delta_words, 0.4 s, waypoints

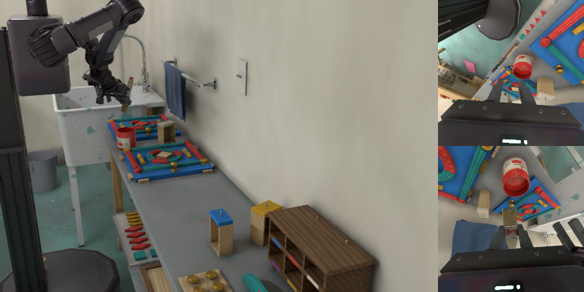R -412 490 1916, 29 70 66, -92 0 40, 29. L -521 500 1995, 28 85 -45, 62 20 76, 34. Base. Camera 719, 0 34 94, 100 0 0

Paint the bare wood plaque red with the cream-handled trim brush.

R right 1 tipaway 0 close 27 L right 1 tipaway 0 B500537500
